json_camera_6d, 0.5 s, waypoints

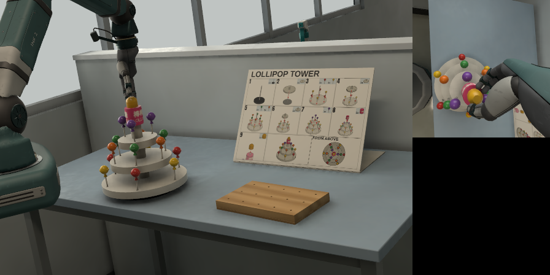R -216 -118 1785, 20 91 -37, -5 39 92, 34, tips 16 22 124, 21 71 125, 4 71 125. Base. Camera 598, -13 -96 -26
{"arm": {"position": [-0.216, -0.118, 1.785], "rotation": [-0.979, 0.164, -0.118, -0.046, 0.390, 0.920], "gripper": 0.034, "thumb": [0.016, 0.022, 0.124], "index": [0.021, 0.071, 0.125], "middle": [0.004, 0.071, 0.125]}, "base": [0.000, 0.000, 0.000]}

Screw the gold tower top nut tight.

{"arm": {"position": [-0.219, -0.116, 1.778], "rotation": [-0.299, 0.285, -0.911, -0.676, 0.610, 0.413], "gripper": 0.035, "thumb": [0.015, 0.022, 0.124], "index": [0.021, 0.071, 0.125], "middle": [0.004, 0.071, 0.125]}, "base": [0.000, 0.000, 0.000]}
